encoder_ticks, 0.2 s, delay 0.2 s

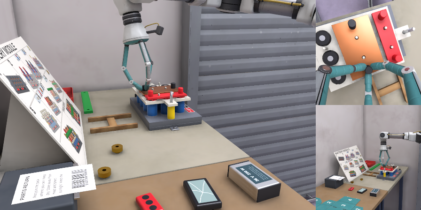R joints 112 45 -103 72 113 -95 -25, 668 -344 99, -15 18 -97, 63 77 5, 10, tips 0 -11 198, 10 6 199, -10 6 198. Torso joints 251. Base. Camera 739 512 320, -13 -94 -31, -99 13 -1
3328,2565,877,2863,3336,973,1762,10,0,-11,198,10,6,199,-10,6,198,251,0,0,2048

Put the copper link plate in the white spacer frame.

3328,2564,877,2860,3336,970,1762,13,0,-13,198,11,7,199,-12,7,198,251,0,0,2048
